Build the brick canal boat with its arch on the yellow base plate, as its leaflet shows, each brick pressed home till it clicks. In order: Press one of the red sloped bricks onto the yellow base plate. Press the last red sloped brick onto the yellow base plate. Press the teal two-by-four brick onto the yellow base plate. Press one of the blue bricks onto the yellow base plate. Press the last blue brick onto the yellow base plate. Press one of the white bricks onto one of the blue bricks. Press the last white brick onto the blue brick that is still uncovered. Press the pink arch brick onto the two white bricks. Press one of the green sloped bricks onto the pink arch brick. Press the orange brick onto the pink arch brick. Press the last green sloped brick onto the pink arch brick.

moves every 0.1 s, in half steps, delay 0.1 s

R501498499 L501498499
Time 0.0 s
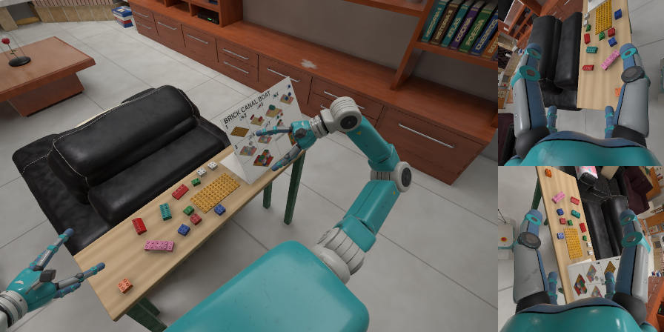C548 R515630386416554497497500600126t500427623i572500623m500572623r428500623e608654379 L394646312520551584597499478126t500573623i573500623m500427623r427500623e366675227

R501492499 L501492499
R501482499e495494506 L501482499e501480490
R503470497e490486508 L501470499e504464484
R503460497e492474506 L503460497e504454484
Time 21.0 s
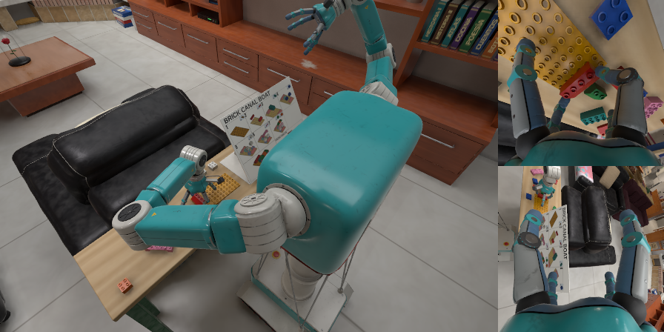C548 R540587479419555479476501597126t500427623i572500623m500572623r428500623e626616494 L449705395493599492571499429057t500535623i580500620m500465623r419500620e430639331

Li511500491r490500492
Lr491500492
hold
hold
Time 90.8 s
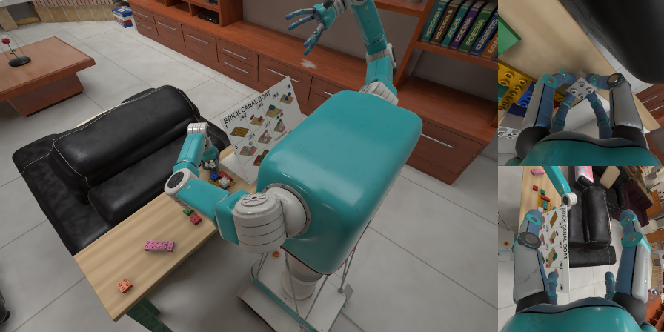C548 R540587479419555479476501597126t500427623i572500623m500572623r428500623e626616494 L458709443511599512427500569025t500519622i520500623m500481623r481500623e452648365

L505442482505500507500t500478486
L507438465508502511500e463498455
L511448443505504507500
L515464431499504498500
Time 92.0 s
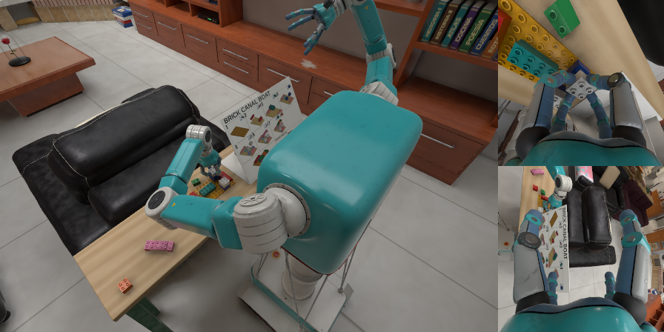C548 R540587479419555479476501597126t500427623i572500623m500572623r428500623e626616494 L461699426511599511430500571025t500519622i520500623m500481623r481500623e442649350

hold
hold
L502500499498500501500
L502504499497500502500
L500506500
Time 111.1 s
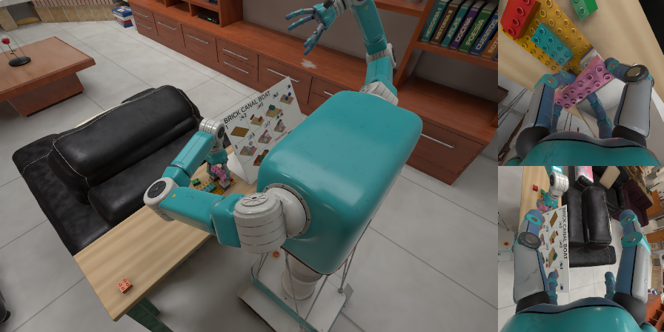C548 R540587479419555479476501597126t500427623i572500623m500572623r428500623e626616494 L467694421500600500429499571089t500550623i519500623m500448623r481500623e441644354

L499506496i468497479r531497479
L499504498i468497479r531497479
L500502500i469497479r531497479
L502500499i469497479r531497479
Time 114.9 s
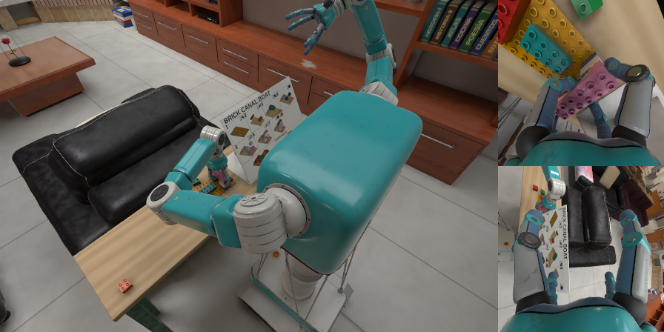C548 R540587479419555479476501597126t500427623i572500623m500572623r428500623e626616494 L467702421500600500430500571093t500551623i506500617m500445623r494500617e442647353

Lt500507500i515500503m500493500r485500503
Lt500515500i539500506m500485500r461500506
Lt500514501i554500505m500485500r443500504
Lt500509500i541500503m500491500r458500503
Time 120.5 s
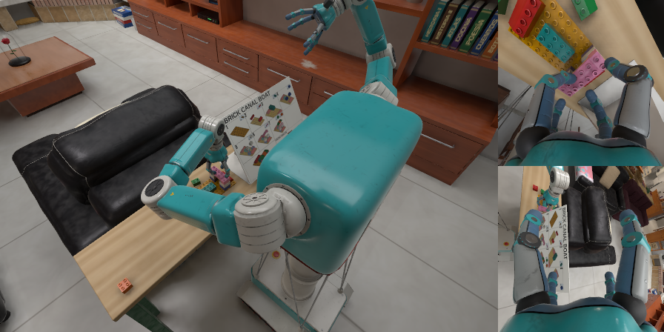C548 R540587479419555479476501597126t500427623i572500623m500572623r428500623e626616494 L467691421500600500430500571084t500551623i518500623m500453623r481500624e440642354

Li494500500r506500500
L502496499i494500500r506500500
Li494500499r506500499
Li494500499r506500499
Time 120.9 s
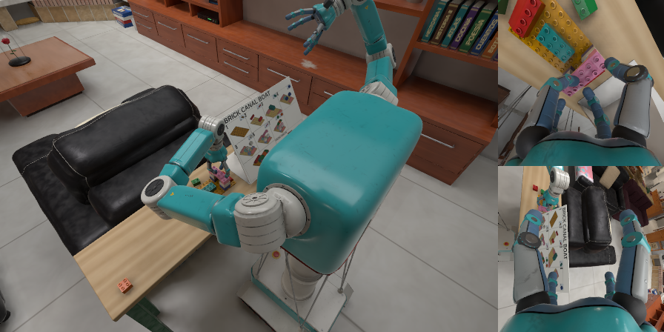C548 R540587479419555479476501597126t500427623i572500623m500572623r428500623e626616494 L467691421500600500430500571084t500551623i513500624m500453623r487500624e440642354

Li494500500r506500500
Li495500500r505500500
Li495500500r505500500
Lt500491500i491500495m500511500r509500495
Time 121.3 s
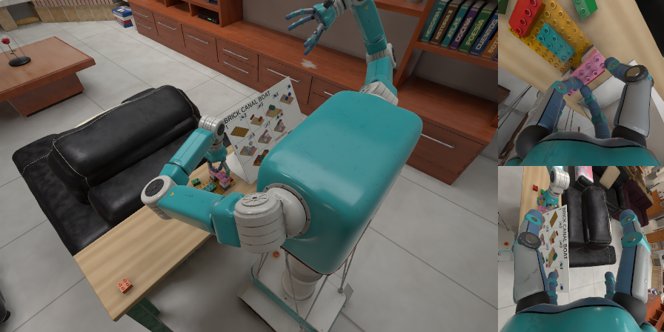C548 R540587479419555479476501597126t500427623i572500623m500572623r428500623e626616494 L467690421500600500430500571084t500551623i506500624m500453623r494500624e440642354

Lt500480497i479500484m500526495r521500484
Lt500495500i498500499m500505500r503500499
Lt500495500m500504500
Lt500497501m500501502
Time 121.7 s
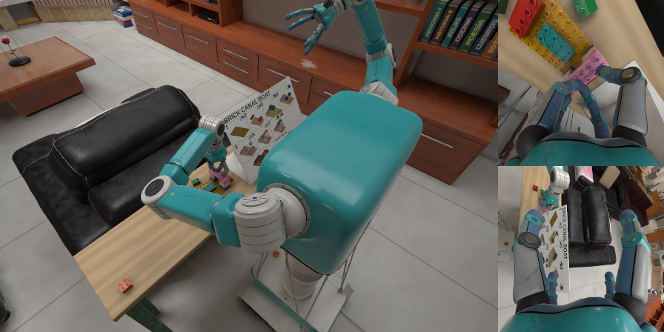C548 R540587479419555479476501597126t500427623i572500623m500572623r428500623e626616494 L467690421500600500430500571058t500539622i505500623m500467622r495500623e440642354

Lt500496501i497500500m500504501
Lt500495500
Lt500495500i497500499m500505500
Lt500494500m500505500
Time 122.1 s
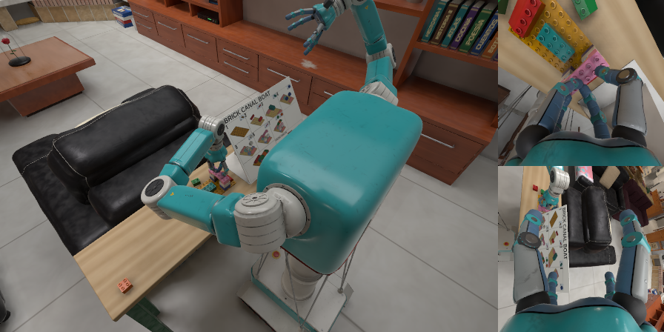C548 R540587479419555479476501597126t500427623i572500623m500572623r428500623e626616494 L467691421500600500430500571052t500534623i505500625m500469623r495500624e440642354

Lt500495500m500505500
Lt500495500m500505500
Lt500494500m500505500
Lt500495500m500505500
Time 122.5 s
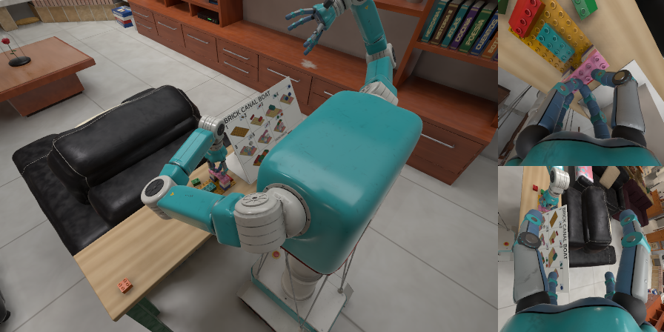C548 R540587479419555479476501597126t500427623i572500623m500572623r428500623e626616494 L467691421500600500430500571039t500528623i505500624m500475623r495500624e440642354

Lt500494500m500505500
Lt500494500m500505500
Lt500494500m500505500
Lt500494500m500505500
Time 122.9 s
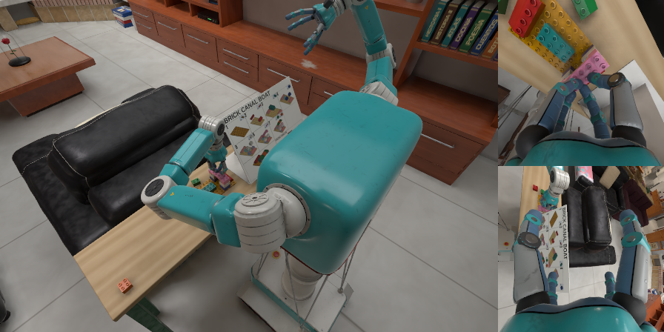C548 R540587479419555479476501597126t500427623i572500623m500572623r428500623e626616494 L467691421500600500430500571027t500521623i505500624m500481623r495500624e440642354

Lt500494500m500506500
Lt500494500m500506500
Lt500494500m500506500
Lt500494500m500506500
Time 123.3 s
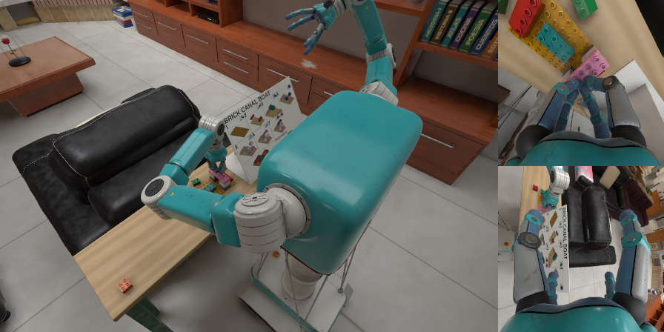C548 R540587479419555479476501597126t500427623i572500623m500572623r428500623e626616494 L467691421500600500430500571013t500513623i505500624m500487624r495500624e440642354

Li499500499r501500499
L496488498506490501500t500507500i513500499m500493500r487500499
L490474497513474505500t500516500i521500499m500484499r478500500
L480474492522460507500t500518499i524500499m500481499r476500499e489512466
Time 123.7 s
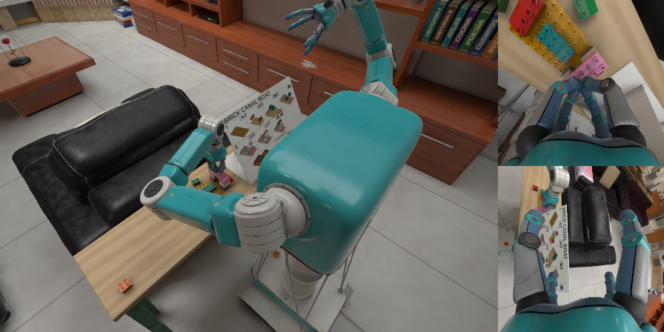C548 R540587479419555479476501597126t500427623i572500623m500572623r428500623e626616494 L467690421499600502428498569009t500511624i507500624m500489624r493500624e440642353

L469484490526452506500t500514500i517500500r483500500
L463496489527448503500t500507499
L464500491524446500500
L465502493520444498500
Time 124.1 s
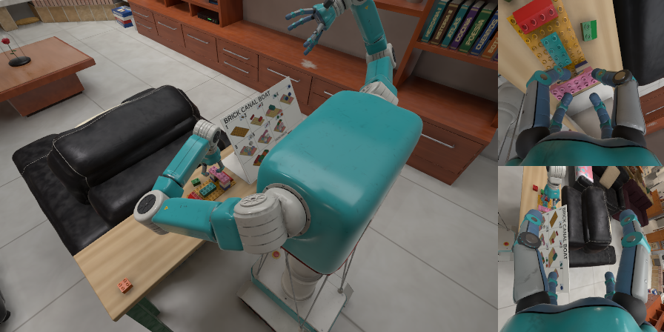C548 R540587479419555479476501597126t500427623i572500623m500572623r428500623e626616494 L460687419491598520407485534046t500530623i529500623m500471623r471500623e437645344

L464502494515444494500
L463504492511444492500
L463506492510442490500
L463508492512444489500
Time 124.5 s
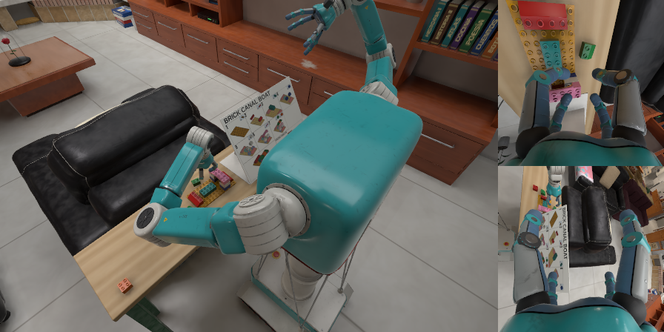C548 R540587479419555479476501597126t500427623i572500623m500572623r428500623e626616494 L451688418486596526401488491047t500530623i530500623m500470623r470500623e437650337

L460512492515446490500
L468518493514454492500
L485522496511466495500
L496518498508482497500
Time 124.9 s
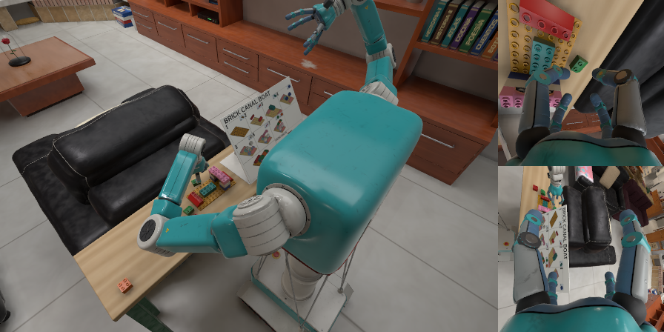C548 R540587479419555479476501597126t500427623i572500623m500572623r428500623e626616494 L444692417483594529411498455047t500530623i530500623m500470623r470500623e439656332

L500508497504492499500
L502500499
hold
hold
hold
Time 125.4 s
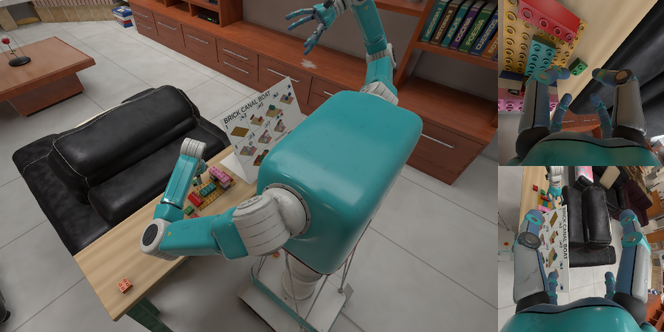C548 R540587479419555479476501597126t500427623i572500623m500572623r428500623e626616494 L444694417481593531414500449047t500530623i530500623m500470623r470500623e441658331

L496506508487500495500
L491514519471498491500
L492514523466498490500
L494512519466498490500
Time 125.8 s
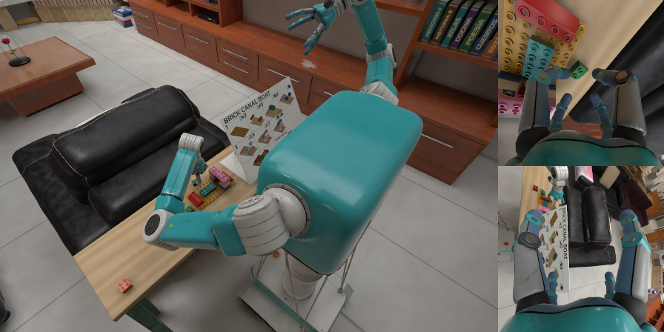C548 R540587479419555479476501597126t500427623i572500623m500572623r428500623e626616494 L443697419485597517414496449047t500530623i530500623m500470623r470500623e441656337

L493514515466498490500
L494518512466498490500
L497524510469498490500
L499530508473498492500
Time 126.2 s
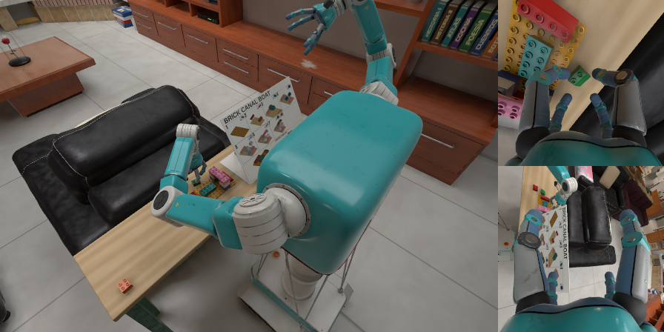C548 R540587479419555479476501597126t500427623i572500623m500572623r428500623e626616494 L441701421492600495414490449047t500530623i530500623m500470623r470500623e444651352

L500532503483500497500
L500530500
L499518498500500500500
hold
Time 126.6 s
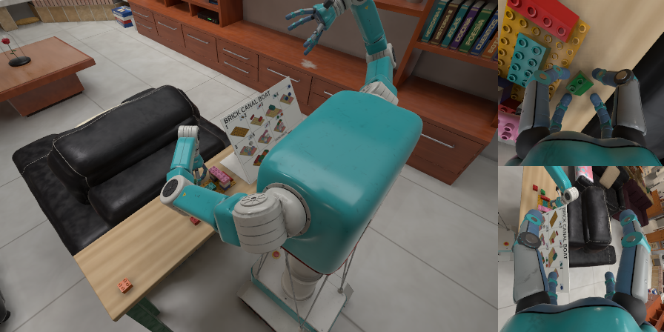C548 R540587479419555479476501597126t500427623i572500623m500572623r428500623e626616494 L441709422496598481414487451047t500530623i530500623m500470623r470500623e449650360

hold
hold
L502496499t500497500i495500500m500504500r505500500
Lt500489500i488500500m500512500r513500500
Lt500489500i488500500m500512500
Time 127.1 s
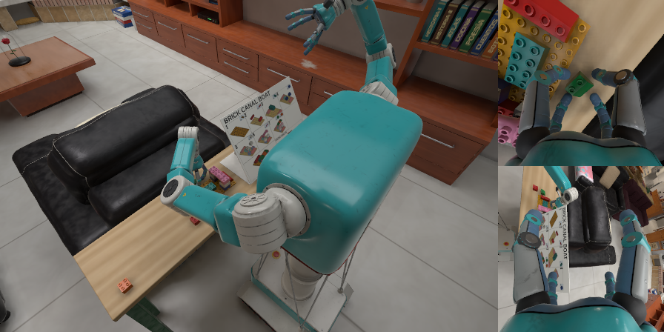C548 R540587479419555479476501597126t500427623i572500623m500572623r428500623e626616494 L441709422496598481414487451044t500529623i528500623m500471623r472500624e449650360

Lt500489501i487500500m500513500r513500500
Lt500491500i488500499m500512499r507500499
Lt500495498i491500496m500509496r509500496
Lt500485491i477500486m500523486r521500487
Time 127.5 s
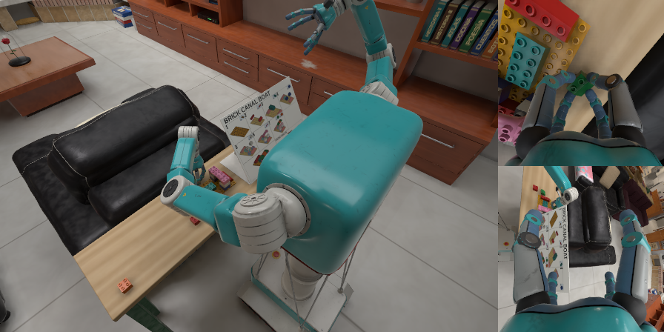C548 R541587479419555479476501597126t500427623i572500623m500572623r428500623e626616494 L441709422496598481414487451028t500520625i520500625m500479625r481500624e449650360

Lt500477484i467500475m500534475r531500477
Lt500475483i466500474m500535474r533500475
Lt500476484i467500476m500534475
Lt500477485i468500477r534500475
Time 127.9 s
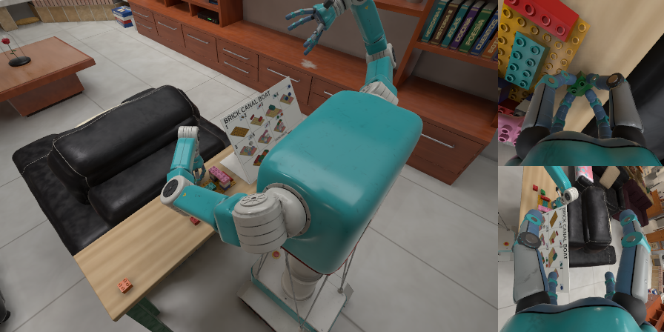C548 R540587479419555479476501597126t500427623i572500623m500572623r428500623e626616494 L441709422496598481414487451025t500519623i518500622m500481623r482500624e449650360

hold
hold
L500498497i500500498r501500498
Li506500499r494500499
Li506500499
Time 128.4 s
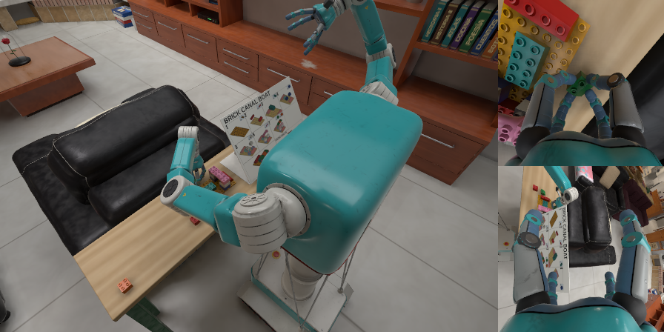C548 R540587479419555479476501597126t500427623i572500623m500572623r428500623e626616494 L441709422496598481414487450025t500519622i519500622m500481623r482500623e449650360

Li506500499r494500499
Li509500500r491500501
Lt500477486i508500501r492500501
hold
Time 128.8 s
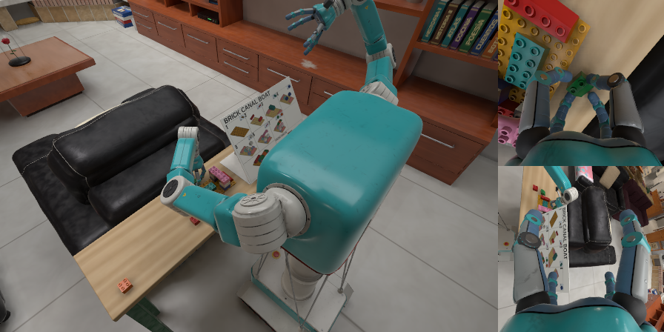C548 R540587479419555479476501597126t500427623i572500623m500572623r428500623e626616494 L441709422496598481414487451025t500519622i526500621m500481623r475500622e449650360

hold
hold
L502490499
L502482499
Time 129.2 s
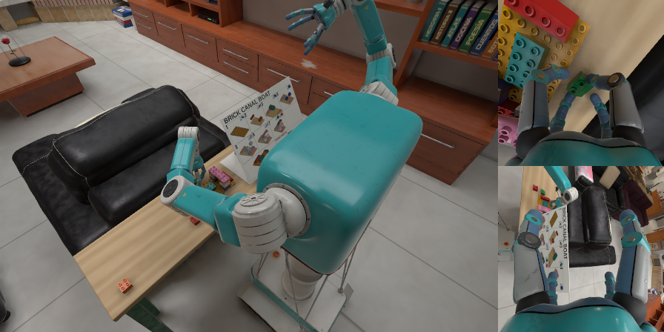C548 R540587479419555479476501597126t500427623i572500623m500572623r428500623e626616494 L441709422496598481414487451025t500519622i531500622m500481623r470500623e449650360

L500464500
L502448499502506499500
L503442498509526499500
L502446496518548497500
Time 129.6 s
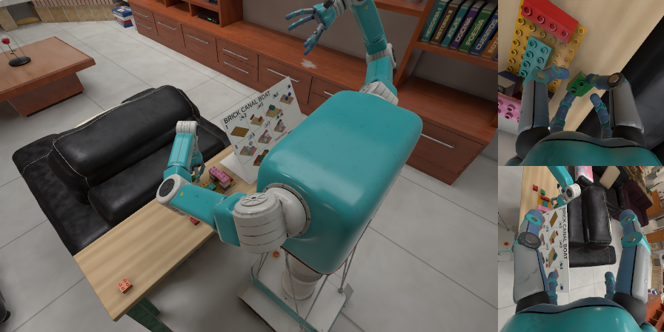C548 R540587479419555479476501597126t500427623i572500623m500572623r428500623e626616494 L441701422495598483412488454025t500519622i531500622m500481623r469500623e447648360

L507452495522560499500
L510460493522562504500
L514466495522560507500
L517470493520560508500
